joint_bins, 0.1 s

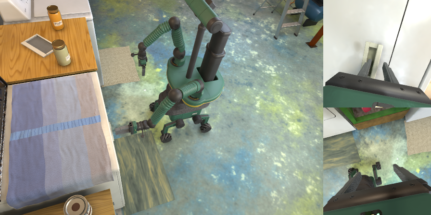R joints 5 10 1 126 0 44 -4, 390 -222 667, 0 0 -100, 0 -100 0, 110. L joints 30 60 12 98 154 66 -90, 731 352 680, 100 1 0, 0 0 100, 40. Torso joints 328. Base. Camera 802 1165 2112, -26 -53 -81, -95 31 10

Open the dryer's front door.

128 128 128 128 128 128 128 255 127 129 128 125 128 126 128 92 128 128 128 128
